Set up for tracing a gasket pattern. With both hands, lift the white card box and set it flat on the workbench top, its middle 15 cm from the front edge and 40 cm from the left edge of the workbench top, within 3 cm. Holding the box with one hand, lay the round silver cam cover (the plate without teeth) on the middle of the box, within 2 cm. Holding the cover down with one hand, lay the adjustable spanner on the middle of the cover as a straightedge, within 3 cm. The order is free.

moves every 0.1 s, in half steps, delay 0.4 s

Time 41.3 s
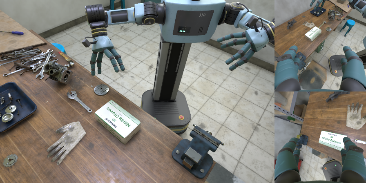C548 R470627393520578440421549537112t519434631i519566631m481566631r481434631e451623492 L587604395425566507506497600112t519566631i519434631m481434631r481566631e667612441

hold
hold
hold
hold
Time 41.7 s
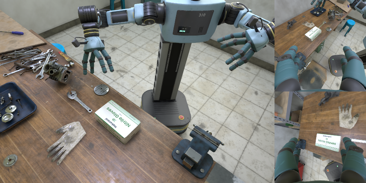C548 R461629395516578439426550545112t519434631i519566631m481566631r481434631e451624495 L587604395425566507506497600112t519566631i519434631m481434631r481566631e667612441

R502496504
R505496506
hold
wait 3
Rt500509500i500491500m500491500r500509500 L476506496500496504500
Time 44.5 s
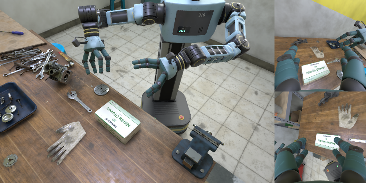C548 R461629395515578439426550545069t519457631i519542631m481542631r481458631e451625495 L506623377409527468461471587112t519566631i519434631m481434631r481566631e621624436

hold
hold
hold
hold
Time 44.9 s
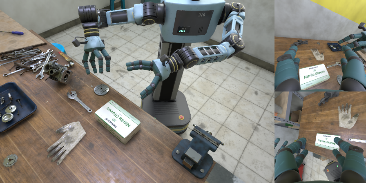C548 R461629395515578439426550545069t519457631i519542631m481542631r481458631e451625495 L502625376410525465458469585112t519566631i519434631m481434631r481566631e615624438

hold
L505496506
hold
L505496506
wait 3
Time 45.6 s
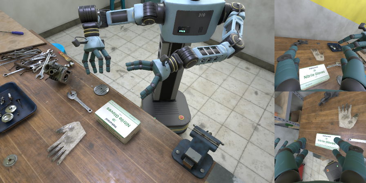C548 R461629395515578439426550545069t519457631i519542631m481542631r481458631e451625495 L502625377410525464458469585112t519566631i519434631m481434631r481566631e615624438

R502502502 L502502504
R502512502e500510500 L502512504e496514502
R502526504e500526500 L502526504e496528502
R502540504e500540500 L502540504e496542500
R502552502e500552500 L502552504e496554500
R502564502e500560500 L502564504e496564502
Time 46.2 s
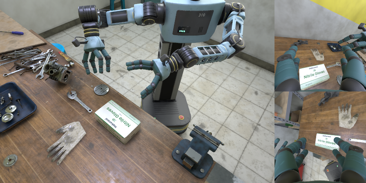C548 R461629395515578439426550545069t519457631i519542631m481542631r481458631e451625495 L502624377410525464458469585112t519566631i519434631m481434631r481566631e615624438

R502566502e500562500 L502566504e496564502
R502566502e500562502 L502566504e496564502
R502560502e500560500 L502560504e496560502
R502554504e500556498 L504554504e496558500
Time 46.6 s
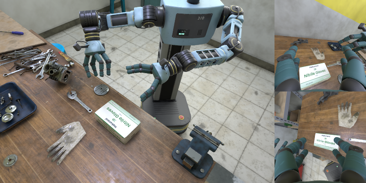C548 R461635395515578439426550545069t519457631i519542631m481542631r481458631e451630495 L502630377410525464458469585112t519566631i519434631m481434631r481566631e615630438

R502556504e500556498 L504556504e496558500
R502552504e500554498 L502554504e496556500
R502558502e500558498 L502558504e496558500
R502556502e500558498 L502556502e496558500
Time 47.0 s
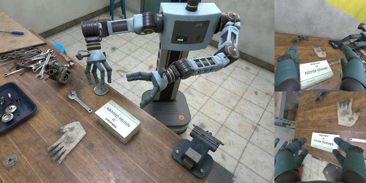C548 R461646395515578439426550545069t519457631i519542631m481542631r481458631e451640496 L502641377410525464458469585112t519566631i519434631m481434631r481566631e615640438

R502558502e500560498 L502558502e496560500
R502558502e500560498 L502558502e496562502
R502560502e500560498 L502560504e496562502
R502556502e500556498 L502556504e496558500
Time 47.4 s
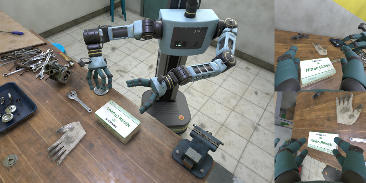C548 R461655395515578439426550545069t519457631i519542631m481542631r481458631e451650496 L502650377410525464458469585112t519566631i519434631m481434631r481566631e615649438

R502554502e500556498 L502556504e498558500
R502550502e500556496 L502550504e496556500
R502542504e499552494 L502542504e496552500
R502530502e500538496 L502530504
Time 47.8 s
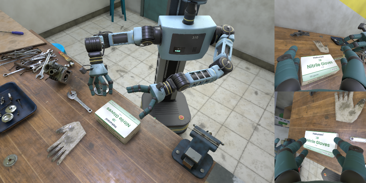C548 R461664395515578439426550545069t519457631i519542631m481542631r481458631e451659496 L502659377410525464458469585112t519566631i519434631m481434631r481566631e615659438

hold
hold
R500502504
hold
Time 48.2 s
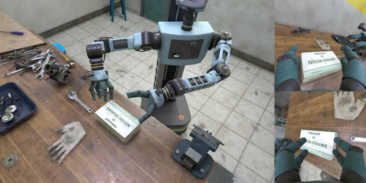C548 R461674395515578439426550545069t519457631i519542631m481542631r481458631e451668495 L502669377410525464458469585112t519566631i519434631m481434631r481566631e615668438

L502500502
hold
R502500502
R502514500500502500500 L502514502
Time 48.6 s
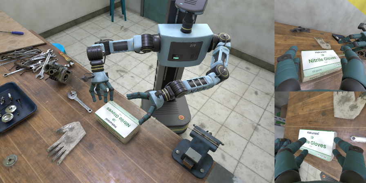C548 R461675395515578439426550545069t519457631i519542631m481542631r481458631e451671495 L502671377410525464458469585112t519566631i519434631m481434631r481566631e615670438

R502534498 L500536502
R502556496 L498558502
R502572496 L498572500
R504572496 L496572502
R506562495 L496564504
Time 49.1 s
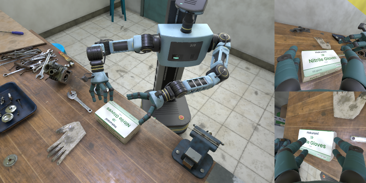C548 R461676395515578439426550545069t519457631i519542631m481542631r481458631e451671495 L502671377410525464458469585112t519566631i519434631m481434631r481566631e615671438

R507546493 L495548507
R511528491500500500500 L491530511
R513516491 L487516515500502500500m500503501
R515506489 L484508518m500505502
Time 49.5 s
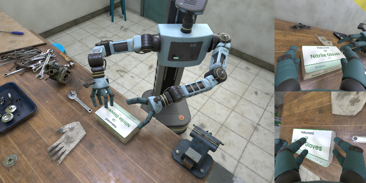C548 R461686394515578439427550546069t519457631i519542631m481542631r481458631e452675498 L501682376410525464458469585112t519566631i519434631m481434631r481566631e614676439

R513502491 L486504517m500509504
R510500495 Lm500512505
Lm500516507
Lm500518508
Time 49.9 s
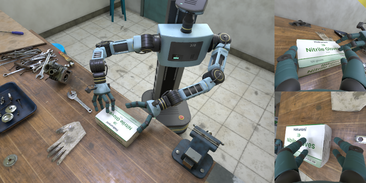C548 R463692393515578439427550546069t519457631i519542631m481542631r481458631e452676498 L500688377410525464458470585112t519566631i519434631m481427628r481566631e613679441

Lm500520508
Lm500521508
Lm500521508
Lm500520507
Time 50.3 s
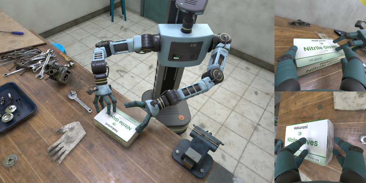C548 R464693391515578439427550546069t519457631i519542631m481542631r481458631e452675497 L499689378410525464458470586112t519566631i519434631m481424626r481566631e612678441

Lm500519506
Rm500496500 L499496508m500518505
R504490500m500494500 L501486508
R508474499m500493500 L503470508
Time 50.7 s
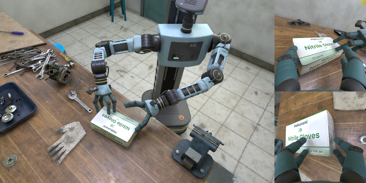C548 R464693391515578439427550546069t519457631i519542631m481545631r481458631e451675497 L498689378410525464458470586112t519566631i519434631m481430629r481566631e611678441

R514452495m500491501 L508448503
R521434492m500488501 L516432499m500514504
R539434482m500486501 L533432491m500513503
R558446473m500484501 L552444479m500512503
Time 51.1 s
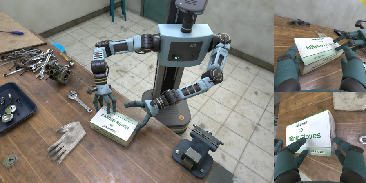C548 R464693391515578439426550546069t519457631i519542631m481548631r481458631e451674497 L498689378410525464458470585112t519566631i519434631m481435632r481566631e612678441

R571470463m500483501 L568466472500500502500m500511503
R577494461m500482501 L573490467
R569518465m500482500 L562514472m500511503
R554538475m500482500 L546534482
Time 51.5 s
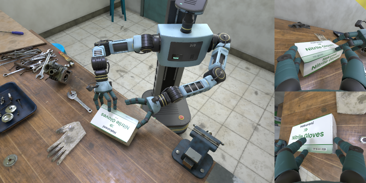C548 R466685390515578440426549546070t519457631i519543631m481551630r481458631e451671494 L500681377410525464458469585112t519566631i519434631m481437632r481566631e614675439

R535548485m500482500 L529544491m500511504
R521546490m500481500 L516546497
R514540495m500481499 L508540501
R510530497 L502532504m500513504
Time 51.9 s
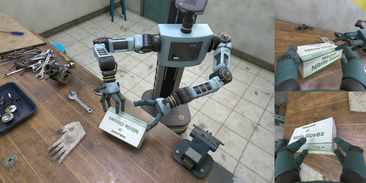C548 R475682385514578440426549546070t519457631i519543631m481548631r481458631e450662488 L510678372410525464457469585112t519566631i519434631m481435631r481566631e622675437

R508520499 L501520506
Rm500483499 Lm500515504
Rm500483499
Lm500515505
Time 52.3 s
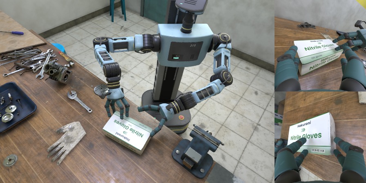C548 R481690382515578440426549546070t519457631i519543631m481544631r481458631e451662487 L515685369410525464457470585112t519566631i519434631m481432631r481566631e624680438

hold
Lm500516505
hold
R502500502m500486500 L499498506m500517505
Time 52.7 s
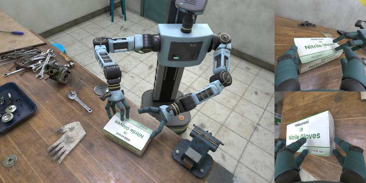C548 R481692382514578439426549546070t519457631i519543631m481542631r481458631e450662487 L516688369410525463457470585112t519566631i519434631m481432630r481566631e624681438

R493498507 L508498501m500518505
R483496510498496498500 L516496495500500504500
R478496504498490498500m500488500 L515496485500496504500m500517505
R477494494500482498500m500491500 L506496477497492506500
R480496482500472498500m500495500 L493496471493486507500m500508503
R481498474500468500500m500499500 L483498465491480509500m500504501
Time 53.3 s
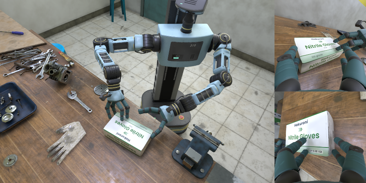C548 R480692382515578440426549546070t519457631i519543631m481539631r481458631e450663487 L516688369410525464457470585112t519566631i519434631m481435631r481566631e624681438

R485498473500468500500m500503500 L477500466491480509500m500499500
R490498477498476500500m500505500 L481500472493482507500m500496499
R495496486498484500500m500508500 L488500481494488505500m500494498
Rm500509500 Lm500491497
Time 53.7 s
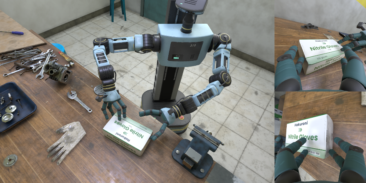C548 R477692381522578442422550538070t519457631i519543631m481532631r481458631e450663487 L517688364412522459454471584112t519566631i519434631m481446635r481566631e623682438

R500496500 Lm500491497
hold
hold
R502498502 Lm500498499
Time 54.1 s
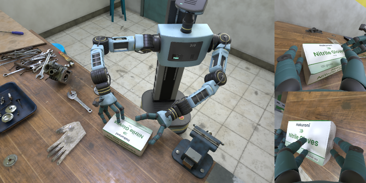C548 R475692377530578445418550527070t519457631i519543631m481537632r481458631e451658484 L513689359415517450447472580112t519566631i519434631m481442634r481566631e617681440

R506498499 L497498508
R512500495 L491498511
R513500493 L487498515500498500500
R515502493 L485500515
R515502493 L483500516
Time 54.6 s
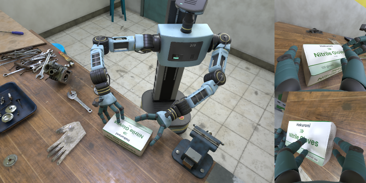C548 R475692377530578445418550526070t519457631i519543631m481542631r481458631e451658483 L513689359415517450447472580112t519566631i519434631m481435631r481566631e616681440

R515502493 L485500515
R512500495500498500500 L491498511
Rm500499500 L495498509
R506500497i500498500 Lm500506503
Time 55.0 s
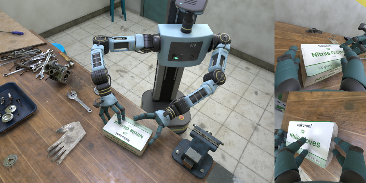C548 R476692376530578445418550526070t519457631i519543631m481542631r481458631e451656482 L512689360416517449447472580112t519566631i519434631m481434631r481566631e615680440

Lm500507503
Ri500497500m500497500 Lm500509504
Lm500511504
Ri500496500m500496500 Lm500512505
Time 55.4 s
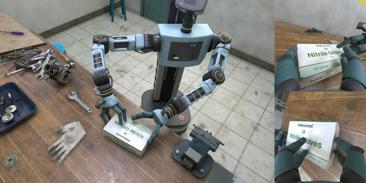C548 R478692375530578445417550526072t519457631i519545631m481545631r481458631e452655481 L509689362416517449446473580112t519566631i519434631m481429629r481566631e614680441

R504492502 L499492508m500513505
R508482501i500496500m500496500 L499480510m500513505
R510466503500502500500i500495500m500495500e500500498 L497466510m500514505
R511452505 L499452512500504502500m500515506
R513444513498506500500i500493500m500493500 L503444516500506502500m500516506
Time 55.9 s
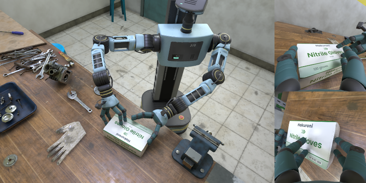C548 R478693374530578445417550526072t519457631i519545631m481545631r481458631e452654480 L509689361416517448446473580112t519566631i519434631m481429629r481566631e613679441

R516444519498508500500i500492500 L506442520500510502500m500517506
R518452524498512498500m500492500 L508450521500514502500m500518506
R521462526498512498500i500491500m500491500 L508460521500516502500m500519506
R518474522498510498500 L506472520500514502500m500520507
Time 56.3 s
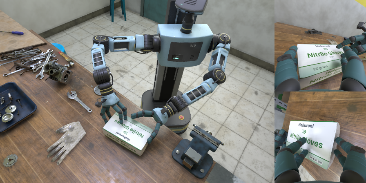C548 R479688375529579445417549527073t519457631i519546631m481546631r481458631e452655480 L509685361416517449446473580112t519566631i519434631m481429629r481566631e614678440

R513484515i500490501m500490501 Lm500521507
L499490514m500521507
Ri500490501m500490501 Lm500522507
Ri500489500m500489500 Lm500523507
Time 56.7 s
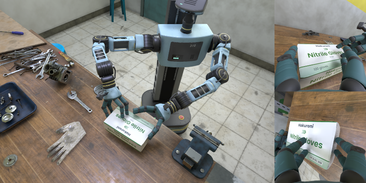C548 R480682377526578443419550531073t519457631i519546631m481546631r481458631e451656482 L510678363413518453450473582112t519566631i519434631m481430629r481566631e617675438

hold
R508496503500500500500i500488500m500488500 Lm500524506
R513500511500504500500m500488500 L499500516500508502500m500525506
R518504520498508500500i500488500m500488500 L502504520500512502500
R523514528498512498500 L504516526500516502500m500525506
R523524532498514498500i500487500m500487500 L505524528500518502500m500526507
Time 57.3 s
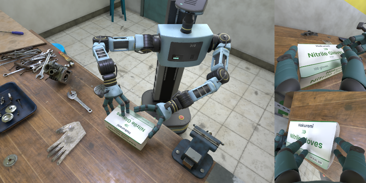C548 R481681379525578443420550534072t519457631i519545631m481545631r481458631e451657483 L511677364412517456452473584112t519566631i519434631m481430630r481566631e618675438

R521536526498512498500 L504536524500516502500
R516542517i500487500m500486500 L500540520500512504500
R513540509i500487500 L498540516m500526507
R511532505 L497532514m500527507
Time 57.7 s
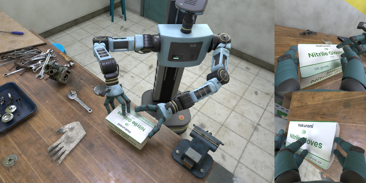C548 R483682382522578442421549537072t519457631i519545631m481545631r481458631e451659485 L512678365411518459455473585112t519566631i519434631m481432630r481566631e618677438

R508524503498500500500 L497522512m500528507
R508518501m500486500 L497516512m500529507
Ri500487500 L495508511
R506504499 L495502511500504502500m500529507
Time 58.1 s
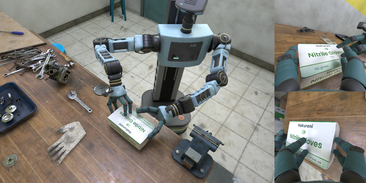C548 R484688385519578441424550541071t519457631i519544631m481544631r481458631e450664488 L513685367408517464460473588112t519566631i519434631m481431630r481566631e618682440

Ri500487499 Lm500530507
hold
Rm500487499 Lm500531507
hold
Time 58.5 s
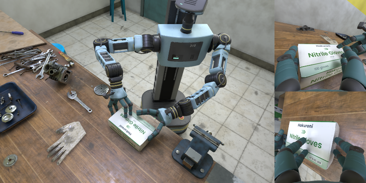C548 R485692385518579441424549542070t519457631i519543631m481543631r481458631e450665489 L513689367408517464461473588112t519566631i519434631m481432630r481566631e618684441

R502496504t500488500i500501502m500500502r500487500 L497496510
R493496511t500486500i500506502m500506502r500485500 L502496504m500531506
R482496520i500508502m500508502 L510496499m500531506
R472494527i500507501m500506501 L514496495
R467486531t500498500i500506500m500505500 L515498493m500518502
R465478535i500505500m500504500 L519498488m500507501
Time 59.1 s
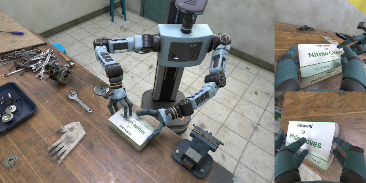C548 R484693386518579441424549542073t519455631i519543631m481543631r481456632e450665489 L513689367408517464461474588112t519566631i519434631m481433631r481566631e618684441

R473476531i500504499m500504499 L519498490m500498500
R484484520 Lm500485498
R493492511m500502499 Lm500478496
Ri500501499m500501499 Lm500480495
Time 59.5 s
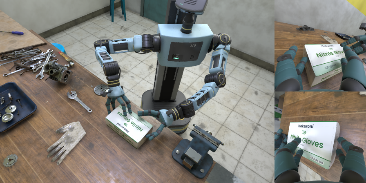C548 R481692389519578440424550541094t519443631i519553633m481553633r481443632e451670493 L514689365408517465462473588112t519566631i519434631m481457636r481566631e618684441

L502498502m500486496
hold
hold
hold
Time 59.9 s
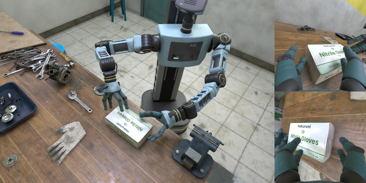C548 R477689393519578440424550541098t519443631i519557632m481557632r481443632e451673495 L516689364407517466462473589112t519566631i519434631m481448635r481566631e618684441

R502494502 L502494504
R502486502e498482500 L502486504e496488500
R502476502e498472500 L502476504e494476501
R502464502e500460500 L502464504e494464503
R502456502e500454500 L502456504e494454501
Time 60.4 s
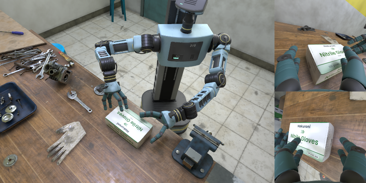C548 R477689393519578440424550541099t519443631i519557631m481557631r481443632e451673496 L516689364407516466462473588112t519566631i519434631m481434632r481566631e618684441

R502446502e500444498 L502446502e496446500
R500436502e500440496 L502436502e498440498
R502430502e500438496 L502430504e498438498
R502430502e500438496 L502430504e498436498
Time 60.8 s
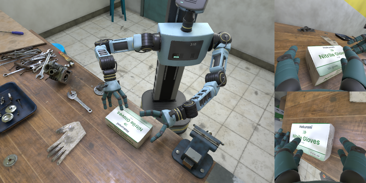C548 R477686393519578440424550541099t519443631i519557631m481557631r481443632e451670496 L516686364407516466462472588112t519566631i519434631m481434632r481566631e618681441

R502432502e500436498 L502432504e498436500
R502434502e500436498 L502434504e498436500
R500436502e500436498 L502436504e496436500
R502438502e500438500 L502436504e496438500
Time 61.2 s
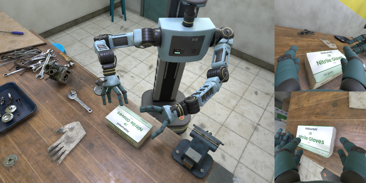C548 R477677393519578440424550541099t519443631i519557631m481557631r481443632e451661495 L516677364407516466462473588112t519566631i519434631m481434632r481566631e618672440

R502438504e500438500 L502438504e496438500
R502438504e500438500 L502436504e496438500
R502438504e500438500 L502436504e496436500
R502436502e500436498 L502436502e496436500
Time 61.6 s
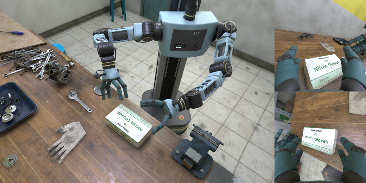C548 R477666393519578440424550541099t519443631i519557631m481557631r481443632e451651495 L516666364407517466462473588112t519566631i519434631m481434632r481566631e618662440

R502440502e500438498 L502440502e496438500
R502442502e500440498 L502442504e496442500
R502442502e500442498 L502442504e496442500
R502438502e500442498 L502438504e496442500
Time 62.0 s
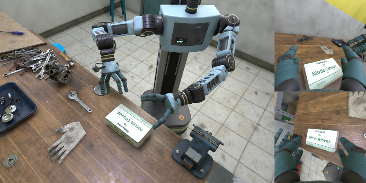C548 R477656393519578440424550541099t519443631i519557631m481557631r481443632e451641495 L516656364407517466462473588112t519566631i519434631m481434632r481566631e618653440

R502440502e500442498 L502440504e496442500
R502442504e500442498 L502440504e496442500
R500446504e500444500 L502444504e496444500
R500444504e500444500 L504444504e496444500
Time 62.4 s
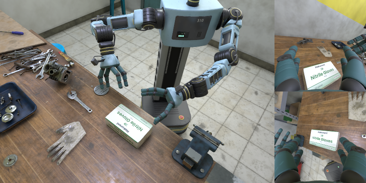C548 R477647393519578440424550541099t519443631i519557631m481557631r481443632e451632495 L516647364407517466462473588112t519566631i519434631m481434632r481566631e618643440

R502444502e500442500 L504444504e496442500
R502438502e500438498 L504440504e496438500
R502438502e500438498 L502438504e494438501
R502438502e500438498 L502438504e494438501
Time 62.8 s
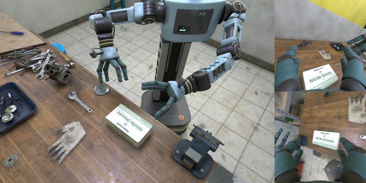C548 R477638393519578440424550541099t519443631i519557631m481557631r481443632e451623495 L516638364407516466462473588112t519566631i519434631m481434632r481566631e618634440

R502438504e500438498 L502438504e494438501
R502440504e500438498 L502438504e496438500
R502442504e500440500 L502442504e494440501
R502450502e500442502 L502450504e494444503
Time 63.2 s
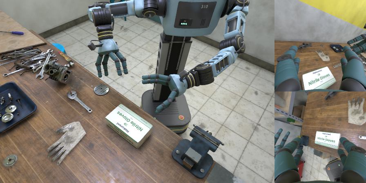C548 R477629393519578440424550541099t519443631i519557631m481557631r481443632e451614495 L516629364407517466462473588112t519566631i519434631m481434632r481566631e618625440

R502458502e500450502 L502460504e492452503
R502470502e500464500 L502470504e494464503
L502480504
hold
